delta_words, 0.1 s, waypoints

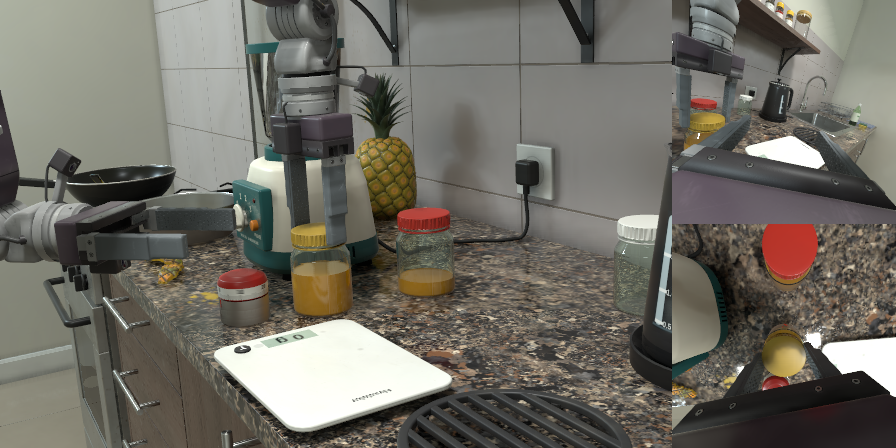R -37 222 952, 0 100 0, 59 0 -81, 66. L -156 186 817, 96 0 -28, -28 0 -96, 110. Camera 327, -1 22 97, 100 6 0

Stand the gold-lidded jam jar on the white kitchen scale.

R up 10 tipaway 0 close 10 L down 1 away 1 tipaway 0 open 1
